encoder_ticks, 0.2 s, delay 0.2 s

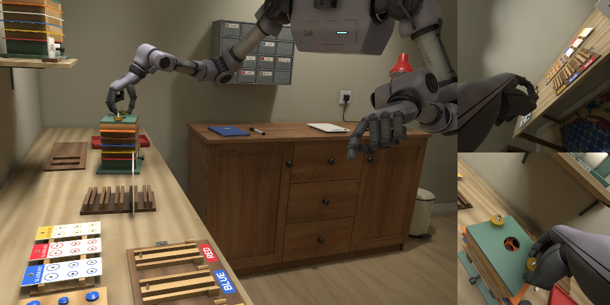R joints 3 47 98 34 -65 23, 500 -534 190, -1 1 -100, 97 -25 -1, 29, tips 16 24 124, 22 68 125, 5 69 125, -11 41 60, -27 38 54. L joints -15 27 124 2 -48 3, 471 387 220, 43 30 -85, -90 25 -36, 0, tips 32 -78 94, 26 -110 121, 5 -40 64, -11 -38 59, -27 -36 54. Torso joints 614. Base. Camera 1122 654 396, -68 -69 -26, -72 69 5
2088,2581,3167,2439,1306,2308,29,16,24,124,22,68,125,5,69,125,-11,41,60,-27,38,54,1879,2359,3457,2073,1505,2076,0,32,-78,94,26,-110,121,5,-40,64,-11,-38,59,-27,-36,54,614,0,0,2048

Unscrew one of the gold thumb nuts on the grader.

2227,2362,3082,1983,1026,2747,30,15,24,124,22,70,125,5,69,125,-11,40,66,-27,37,58,1879,2357,3457,2073,1505,2076,0,32,-78,94,27,-110,121,5,-40,65,-11,-38,59,-27,-36,54,614,0,0,2048
